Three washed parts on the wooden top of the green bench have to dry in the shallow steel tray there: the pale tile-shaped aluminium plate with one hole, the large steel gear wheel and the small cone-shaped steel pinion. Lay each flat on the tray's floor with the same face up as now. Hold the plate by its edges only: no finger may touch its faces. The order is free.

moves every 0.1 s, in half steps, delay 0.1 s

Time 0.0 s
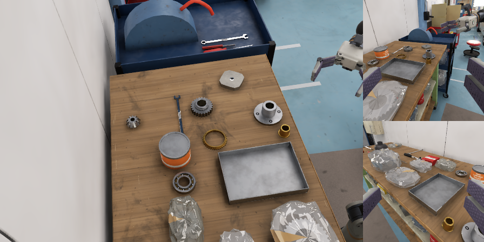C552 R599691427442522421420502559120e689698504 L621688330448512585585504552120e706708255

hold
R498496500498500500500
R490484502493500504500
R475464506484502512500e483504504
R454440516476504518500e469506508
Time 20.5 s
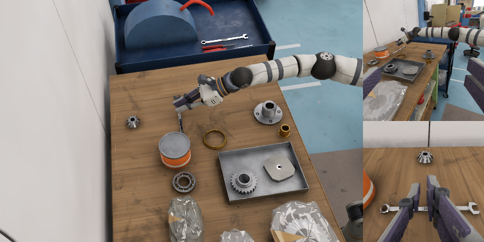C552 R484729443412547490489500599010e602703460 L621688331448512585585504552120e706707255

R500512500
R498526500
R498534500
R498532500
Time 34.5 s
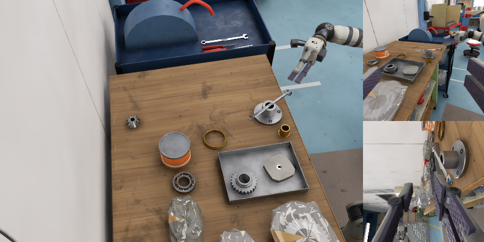C552 R586719468440506420504600505033e684724502 L621688330448512585585504552120e707707255

R494578491
R482560478
R473530467
R468510463
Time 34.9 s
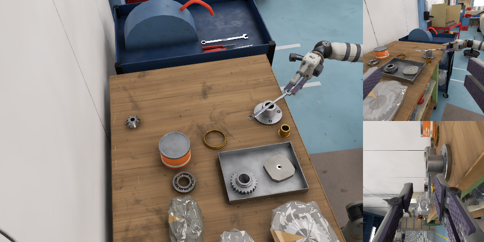C552 R583732466437499423500600499033e687734498 L621688331448513585585504552120e707707255

R468502463
R473500466
R478500470
R487500483
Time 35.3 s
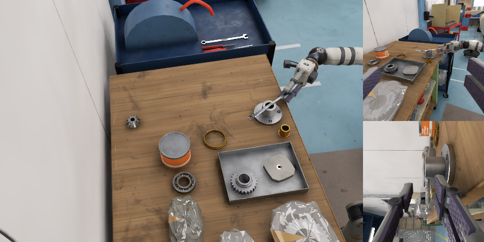C552 R577733458437500423500600500033e682734499 L621688331448513585585504552120e707707255

hold
hold
R500500500500500500467
hold
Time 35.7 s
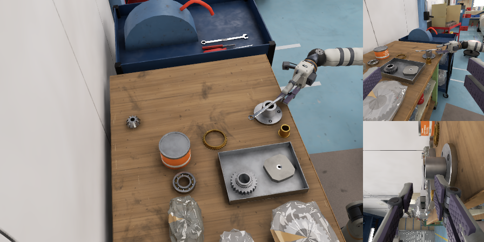C552 R576732457437500423500600500033e680734499 L621688331448512585585504552120e707707255

hold
hold
hold
hold
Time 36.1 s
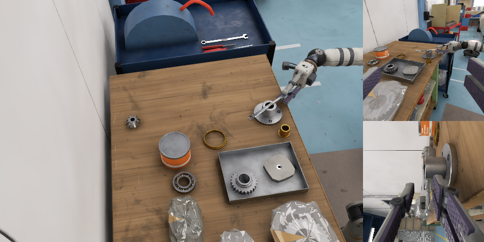C552 R576732457437500423500600500020e680734499 L621688331448512585585504552120e707707255

hold
hold
hold
hold
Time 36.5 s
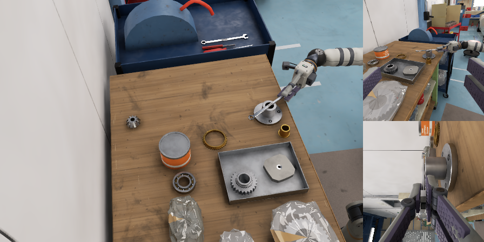C552 R576732457437500423500600500006e680734499 L621688330448512585585504552120e707707255

R500482500
R498460499
R486436495508502498500
R470428489516502496500
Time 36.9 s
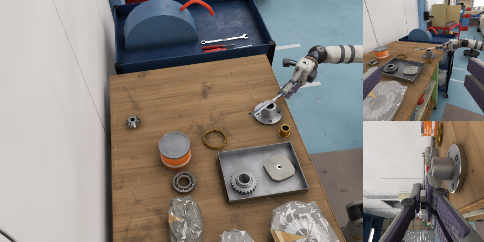C552 R576727457436501423501600501006e680732500 L621688331448512585585504552120e707707255

R445446479528504495500
R425470471536506495500
R416486469542508496500
R415490472545510497500
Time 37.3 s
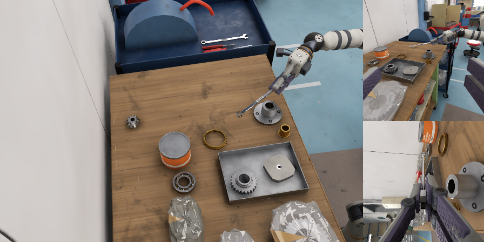C552 R564718452435520427506597522006e669717505 L621688331448512585585504552120e707707255

R415492472545510499500
R415492472543510500500
R415494472544512501500
R413494472544512503500
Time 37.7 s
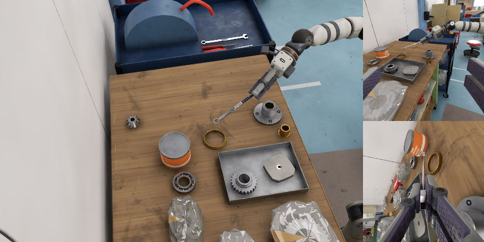C552 R546716446432542440509586550006e651701504 L621688331448513585585504552120e707707255

R413496472545512505500
R413500474545512507500
R413504474546512509500
R413506474544510512500
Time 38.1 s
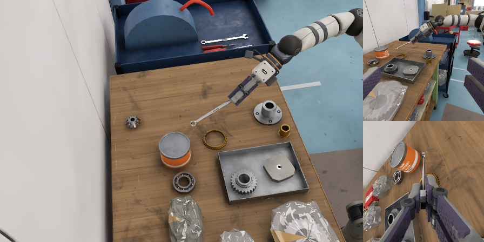C552 R528716439427556461511566574006e632688495 L621688331448513584585504552120e707707255

R414508476545510514500
R414510476543512514500
R413514474543512516500
R414516476544512518500
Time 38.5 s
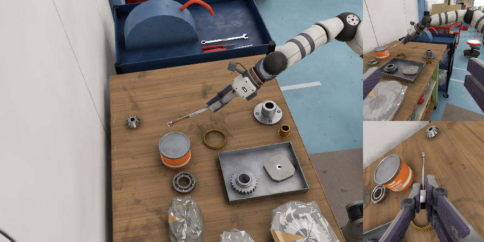C552 R510718433421559483513542590006e617679478 L621688331448513584585504552120e707707255

R414520476544510520500
R414520476540510521500
R416520478539510523500
R424516478536510522500
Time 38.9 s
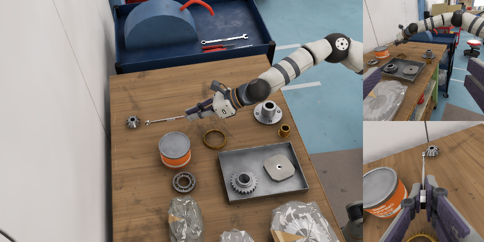C552 R493723427414550505515517597006e604681456 L621688331448513584585504552120e707707255

R440512484530508519500
R460506489520504514500
R479502499511502510500
hold
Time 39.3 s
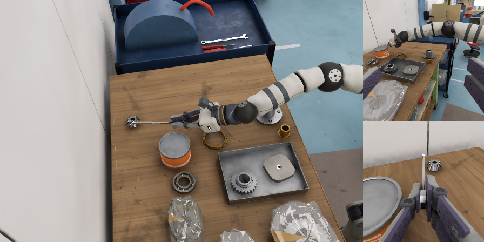C552 R482726423409539516518502598006e597692437 L621688331448513584585504552120e707707255

R497498505
hold
hold
hold
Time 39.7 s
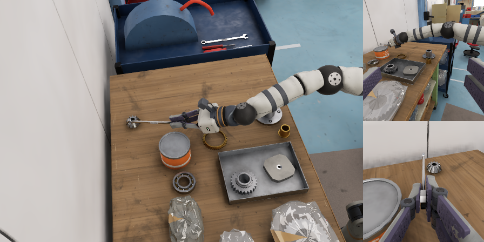C552 R481726423409537517518501598006e597693435 L621688330448512585585504552120e707707255

hold
hold
R500498502
hold
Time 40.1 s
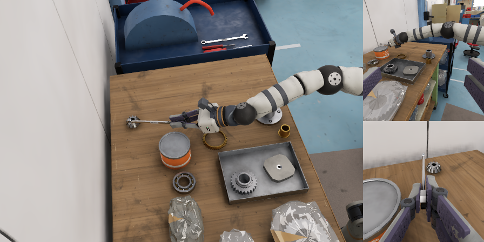C552 R481726424409537517518501598006e597693435 L621688330448512585585504552120e707707255

R500498502
hold
hold
hold
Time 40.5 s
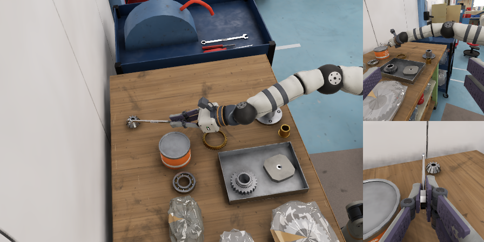C552 R482725424409537517518501598006e597693436 L621688331448512585585504552120e707707255

R500496500 L502498500
R500494500e497500505 L502496500e496508499
Re497502511 Le489516497
Re494506516 Le484526496
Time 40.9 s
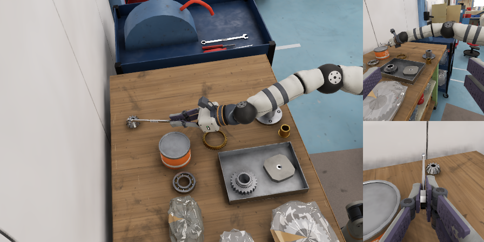C552 R482725424409537517518500598006e597693436 L621688330448513585585503552120e706708255

Re494504516 Le480528495
Re494508516 Le478530495
R498494500e497514513 L500498500e478532495
R498496500e497516511 L500498500e476532494
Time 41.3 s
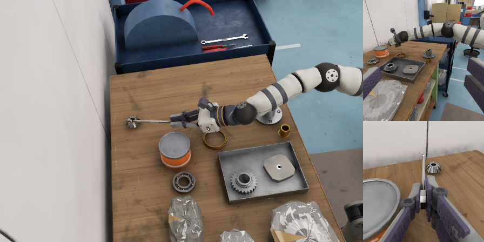C552 R482725424409537517518500598006e596694439 L621688330448513584585503552120e703713254

R498498500e498516507 Le480526495
R500500500e499514504 L500500502e483522496
Re499512504 L498502500e486514495
L500500500e494508500
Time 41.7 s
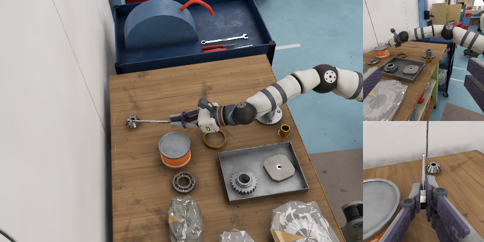C552 R481726424409537517518500598006e596698441 L621688330448513584585503552120e698719253

L500498500
hold
hold
R494516501
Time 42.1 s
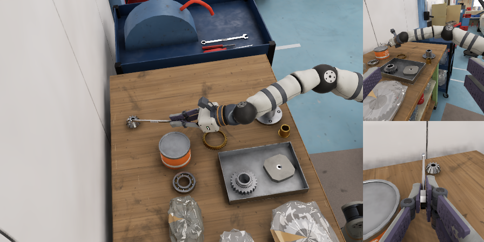C552 R481725424409537517518501598006e596698442 L621688330448512585585504552120e698720253

R488530503502498500500
R484540504502496500500
R486538503
R488534503500496500500
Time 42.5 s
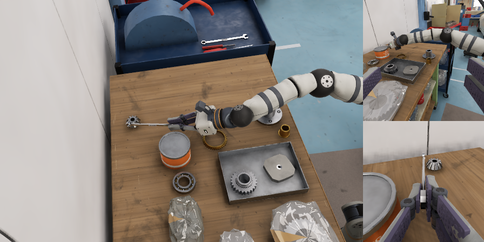C552 R479731425409538516517500599006e595702440 L621688330448512585585504552120e698720253

R488528503500498500500
R493518514500506500500
R498508525500514500500
R503500538500522502500
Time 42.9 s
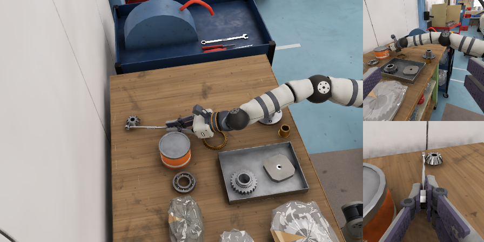C552 R477736427409538517518500598006e593706439 L621688330448512585585504552120e698720253

R508500549500526502500
R513500561500530500500
R517500568500530500500
R521500567502530500500
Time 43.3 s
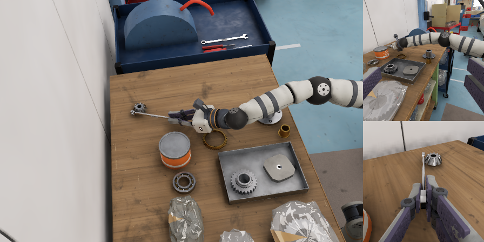C552 R479736437413537533536500593006e593707438 L621688330448512585585504552120e698720253

R522500563502530500500
R518500549500524500500
R515500533500516500500
R509500518500508500500
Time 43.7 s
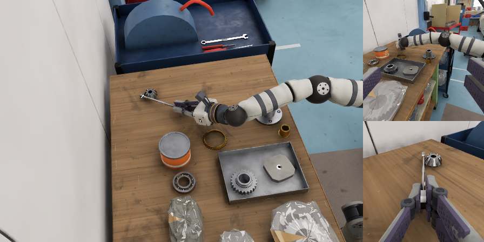C552 R483736449421537548552500585006e593707439 L621688330448512585585504552120e698720253

hold
hold
hold
hold
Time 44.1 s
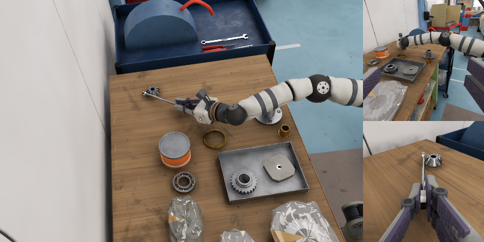C552 R484736450422537550554500584006e593707439 L621688330448512585585504552120e698720253

hold
R500500498
hold
R500500498
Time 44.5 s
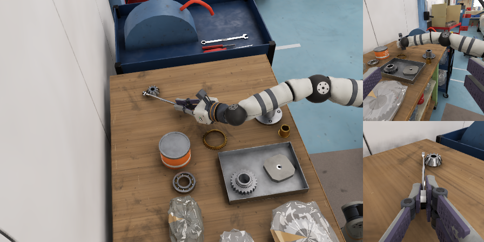C552 R484736450422538550554500584006e593707439 L621688330448512585585504552120e698720253

hold
hold
R500476502
R501452506500498500500
